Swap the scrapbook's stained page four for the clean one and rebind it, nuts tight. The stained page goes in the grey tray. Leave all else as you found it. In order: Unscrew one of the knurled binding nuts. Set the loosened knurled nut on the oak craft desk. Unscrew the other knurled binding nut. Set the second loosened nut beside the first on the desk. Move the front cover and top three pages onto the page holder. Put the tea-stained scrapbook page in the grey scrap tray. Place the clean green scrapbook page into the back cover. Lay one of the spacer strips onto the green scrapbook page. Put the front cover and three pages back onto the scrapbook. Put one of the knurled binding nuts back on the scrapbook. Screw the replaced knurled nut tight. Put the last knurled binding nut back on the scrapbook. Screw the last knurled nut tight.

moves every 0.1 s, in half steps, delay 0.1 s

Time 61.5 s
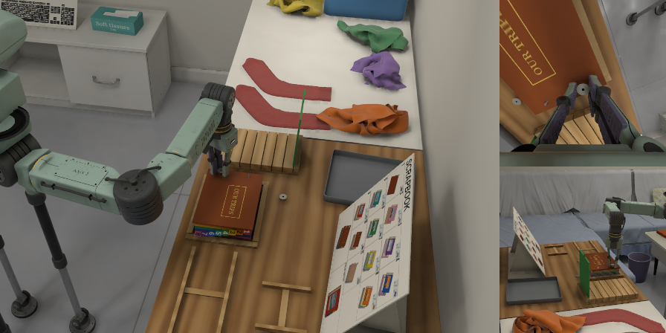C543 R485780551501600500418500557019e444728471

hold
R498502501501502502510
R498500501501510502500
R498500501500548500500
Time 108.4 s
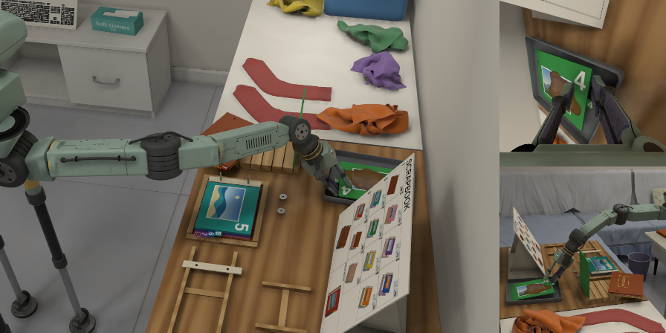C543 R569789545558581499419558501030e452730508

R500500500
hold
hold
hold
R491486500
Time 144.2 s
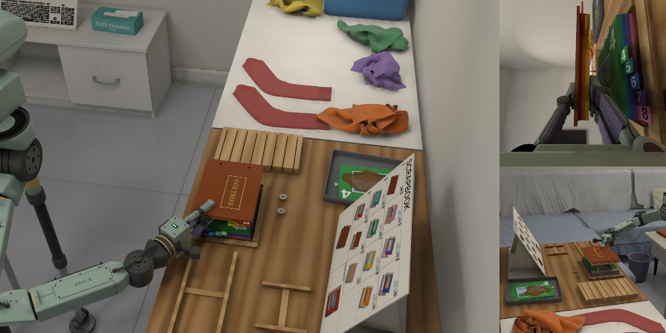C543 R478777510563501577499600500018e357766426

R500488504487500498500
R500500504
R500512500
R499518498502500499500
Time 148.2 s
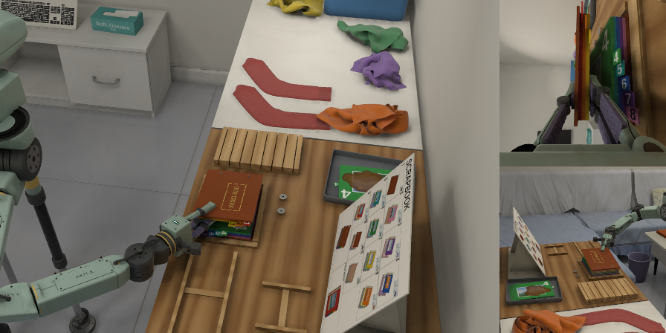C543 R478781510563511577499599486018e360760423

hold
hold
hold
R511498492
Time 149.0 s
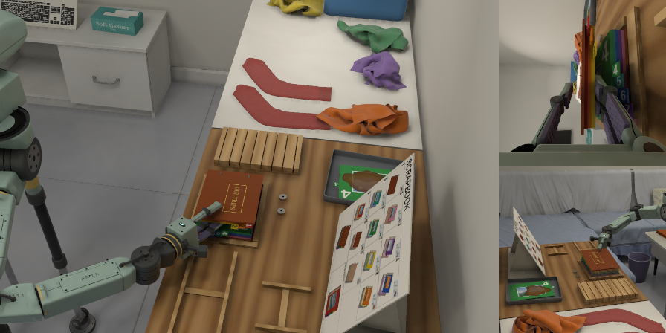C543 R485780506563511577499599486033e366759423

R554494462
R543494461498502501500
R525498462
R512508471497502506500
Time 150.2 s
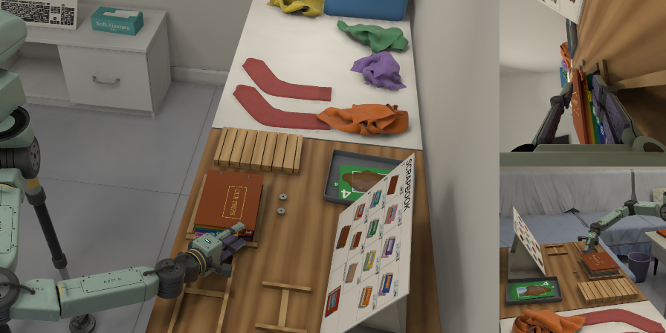C543 R496786495561525575485597481033e375749422

R479488470497500504500
R498482467486498512500
R524478473474494519500
R544476481466494525500
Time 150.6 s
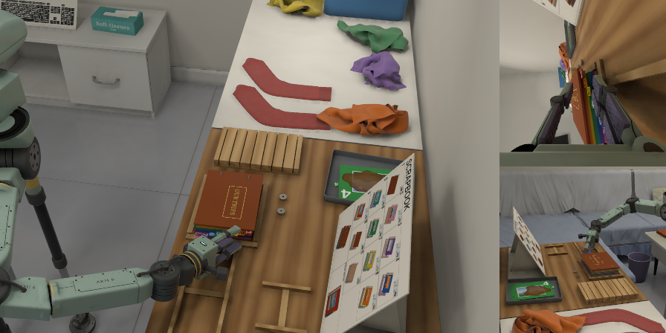C543 R495783489559533573480594474033e377735421

R552476483460492526500
R553476489449482516500
R552480499442470502500
R549484515434456492500
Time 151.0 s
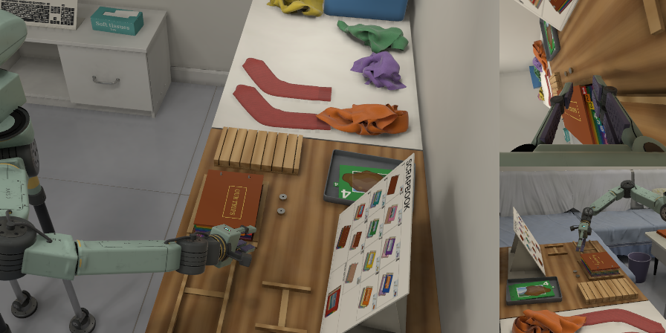C543 R506779487546562564472578444033e397708430

R547488529430442488500e590454565
R545496546432432487500e590496558
R544504556434430490500e596506569
R540510570438428495500e601496591
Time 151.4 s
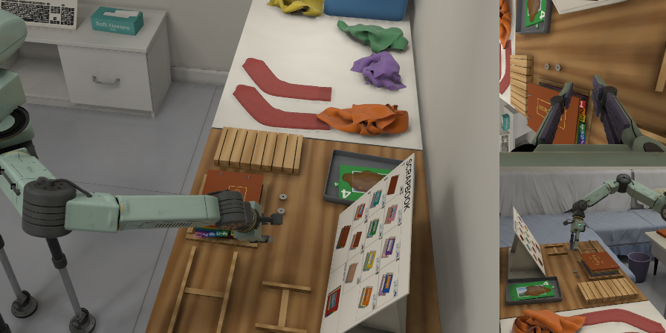C543 R515777494528586543510542410033e416703444

R537512582441424500500e603494611
R536516585446422506500e601506625
R535516586451422510500e599520638
R526522579462432514500e577530627
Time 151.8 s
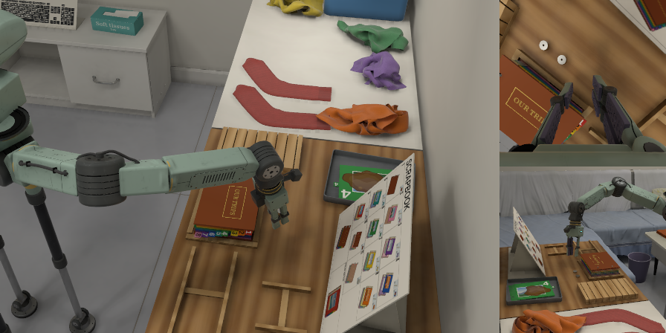C543 R524779510510598516560507420033e437704469

R519526569473446512500
R509530554485470506500
R502530542494488501500
R499520523
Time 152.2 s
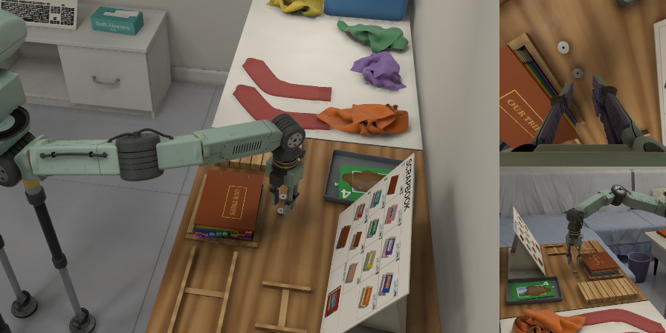C543 R527784523501600501582500442033e446710485

hold
hold
hold
hold
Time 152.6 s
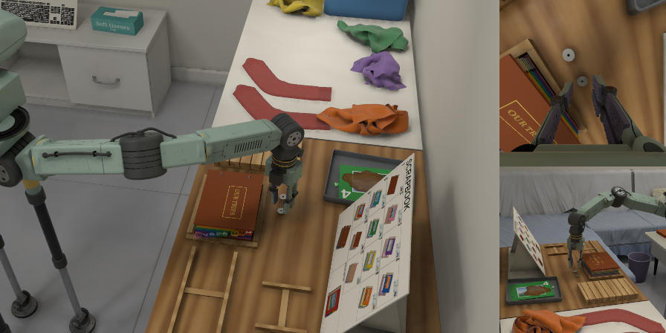C543 R527786525501600500582499443033e446710486

hold
hold
R502518504500468500500
R500536504499434503500
R500542504499420503500
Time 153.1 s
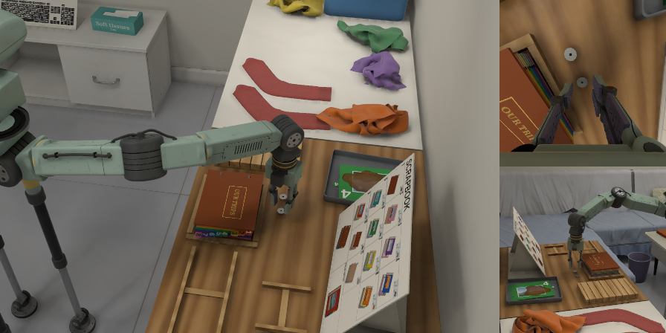C543 R527789526500600500593500462033e447713486

R501534502500422500477
R500520500500450500500
hold
R501500502500496500500
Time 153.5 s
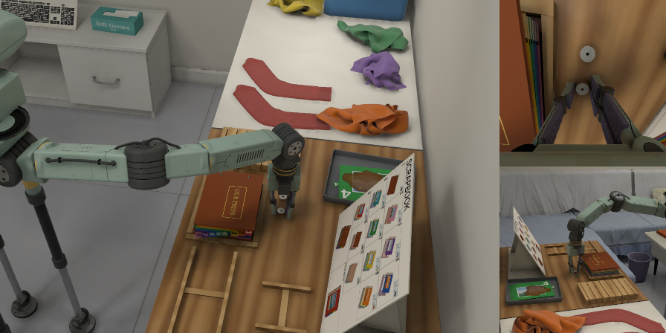C543 R527794526499600500600501499020e448717486

hold
R500500500
hold
hold
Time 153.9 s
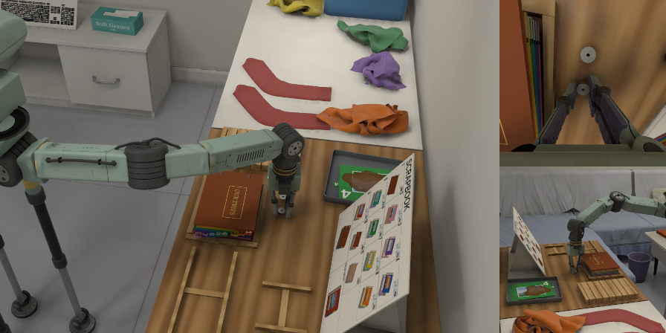C543 R527794526500600500600500500019e448717486

hold
R500476500
R498448501500496500500
R493422504500474500500
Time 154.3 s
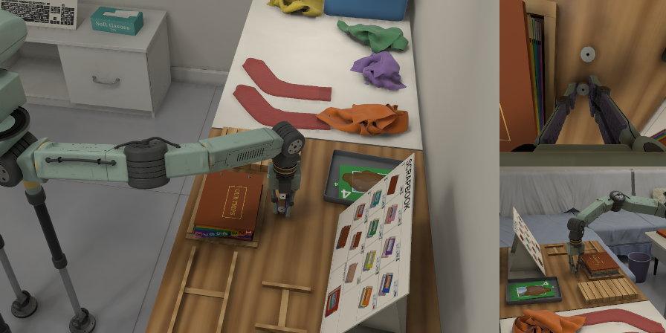C543 R527789526500600500600500501019e447715485

R484414509500446500500
R460428524500420500500
R436450537500402500500e478458471
R419472548500394500500e479466468
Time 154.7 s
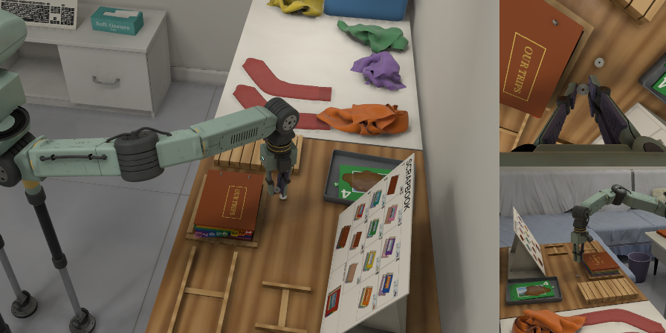C543 R519774531501600500586499552019e443706481

R412486552499390503500e479478470
R409494554499390503500e487494471
R409496554501390502500e495520469
R414494551501392502500
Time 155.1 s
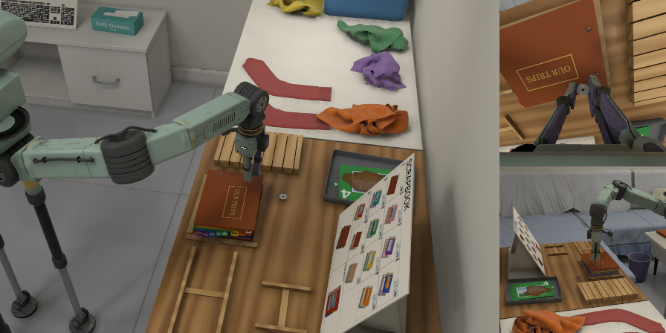C543 R501772542501600500523500597019e440704474

R417496549501394502500
R431494541498408501500
R450498529498430501500
R473500517501458502500
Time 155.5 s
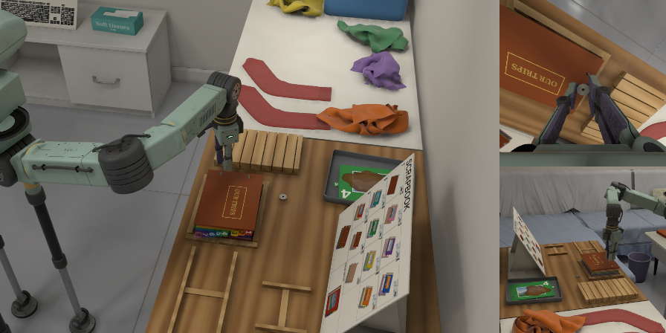C543 R486770550501600500457501590019e440706473

R491502505501486502500
R500500500
hold
hold
hold
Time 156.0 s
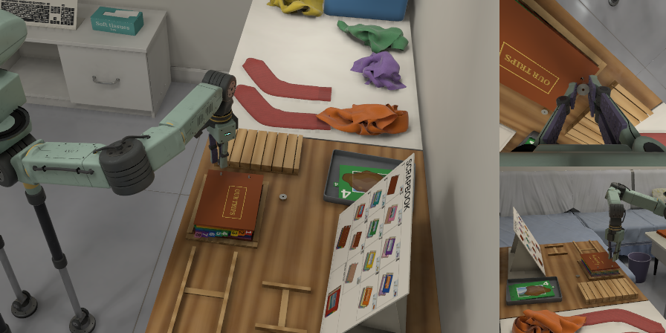C543 R485771551500600500452500588019e440706472

hold
R500516500
R499532498
R499534498
R500526500
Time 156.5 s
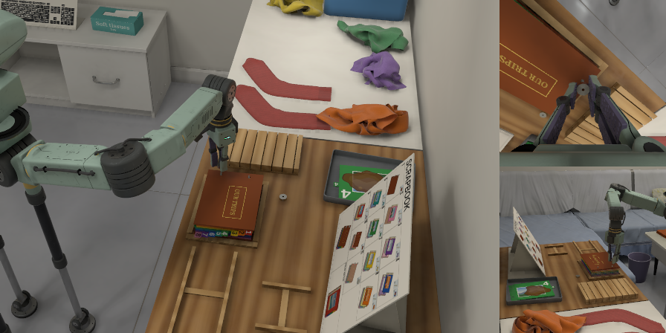C543 R485776551500600500452500588019e440709472

R500520500
R500518500
R500514500
R500512500
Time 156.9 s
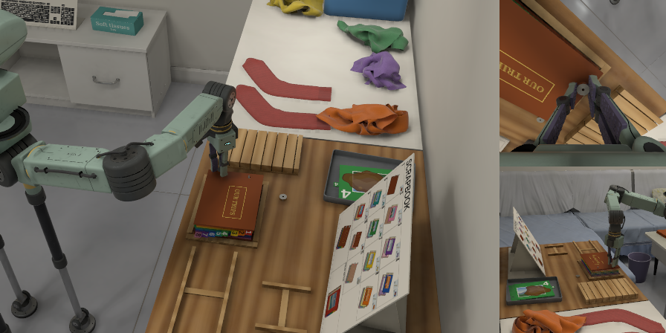C543 R485779551500600500452500588019e441711472

R500508500
hold
hold
R500506500500546500500
R500506500500592500500
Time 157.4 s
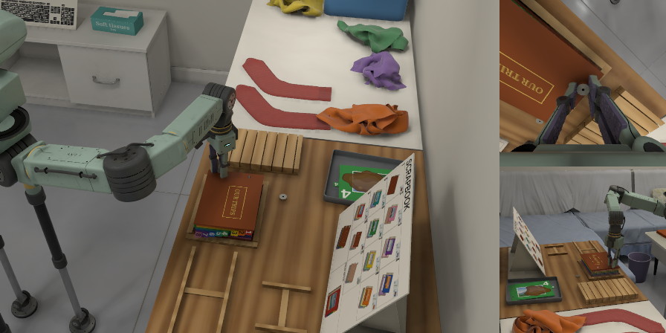C543 R485780551500600500454500589019e441710472

R500506500500614500500
R500506500501616502500e495474507
R500506500500614500500
R500506500500614500500e497488504
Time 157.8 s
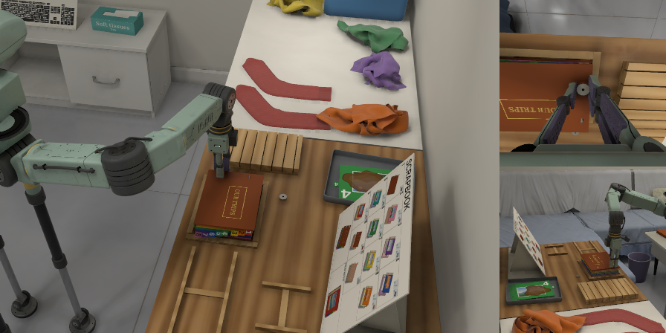C543 R485780551500600500533500594019e440705474

R500504500500614500500e501506497
R502504499500614500500
R502504499500618500500e500500500
R502504499500616500500e502506499
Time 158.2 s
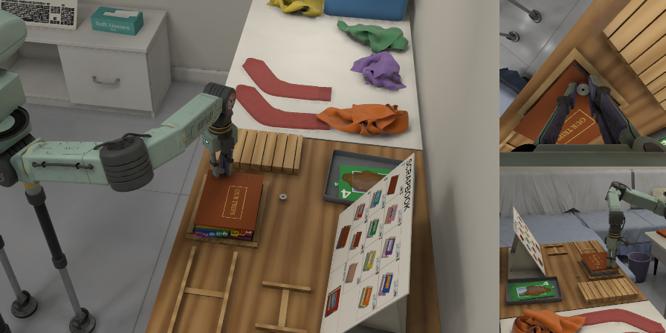C543 R485780551500600500591500540019e440704474

R502504499500618500500
R502504499500616500500e500500500
R501504497500616500500e501506497
R501504497500614500500
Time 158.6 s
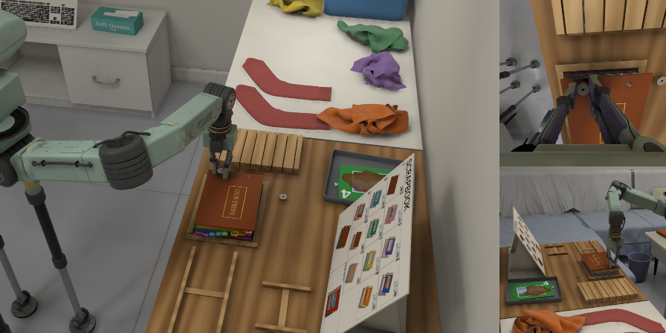C543 R485780551500600500591500459019e440705473

R501504497500618500500e500500500
R501504497498616501500e504510498
R501504497501616502500
R501504497501618502500e500500500
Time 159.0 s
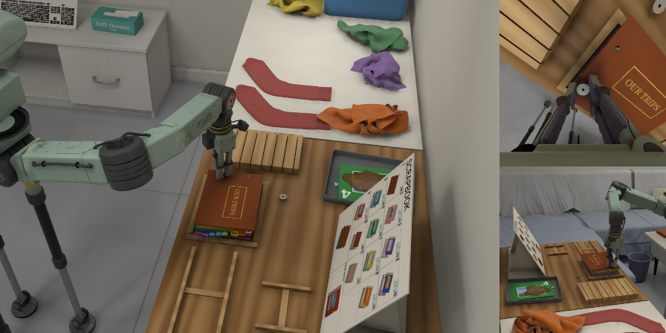C543 R485780551500600500531500405019e440705473

R499504498498618501500e500502500
R499504498498614501500
R499504498501616502500e500500500
R499504498501618502500e503510496
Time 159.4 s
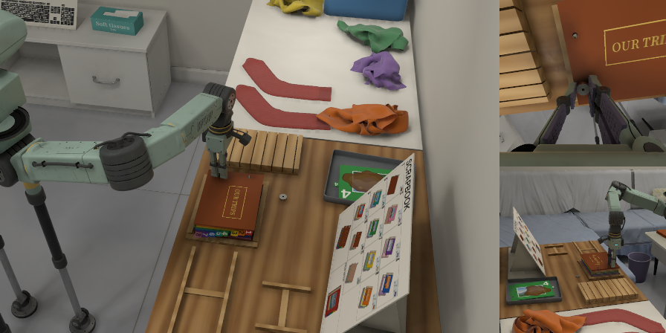C543 R485780551500600500450501413019e440704474

R499504498499614503500
R499504498499614503500
R499504498498616501500
R499504498498606501500
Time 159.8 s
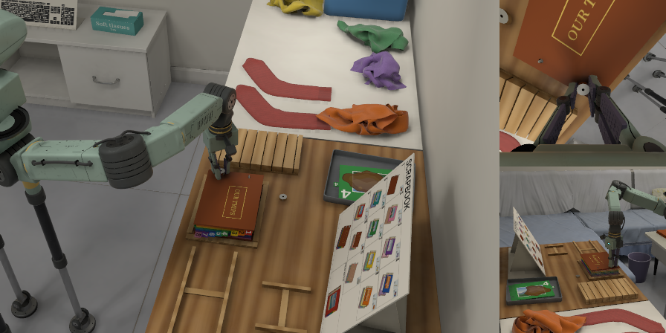C543 R485780551500600500402500479019e439701475

R499504498501570502500
R499504498501526502500
hold
hold
